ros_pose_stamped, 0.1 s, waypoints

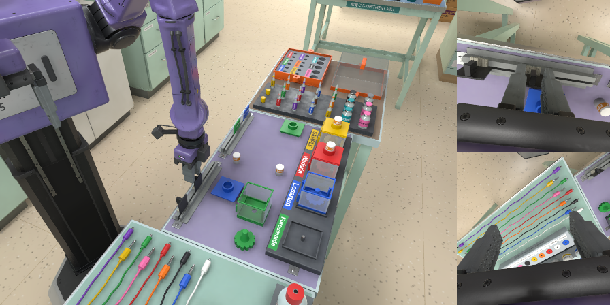R 356 -47 409, 0 0 -100, 0 100 0, 94. L 313 271 68, -5 -2 -100, -44 90 0, 24. Base. Camera 840 -46 704, -56 48 -68, 65 76 0
right_pose: {position: {x: 0.3559, y: -0.0472, z: 0.4095}, orientation: {x: 0.001, y: 1.000, z: 0.000, w: 0.000}}
right_gripper: {position: 0.0940}
left_pose: {position: {x: 0.3134, y: 0.2707, z: 0.0679}, orientation: {x: 0.223, y: -0.974, z: 0.006, w: 0.028}}
left_gripper: {position: 0.0242}
base: {forward: 0.0000, left: 0.0000, turn_left: 0.000}

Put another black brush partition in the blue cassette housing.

right_pose: {position: {x: 0.3554, y: -0.0465, z: 0.4098}, orientation: {x: 0.001, y: 1.000, z: 0.000, w: 0.000}}
left_pose: {position: {x: 0.3124, y: 0.2699, z: 0.0652}, orientation: {x: 0.224, y: -0.974, z: 0.006, w: 0.027}}
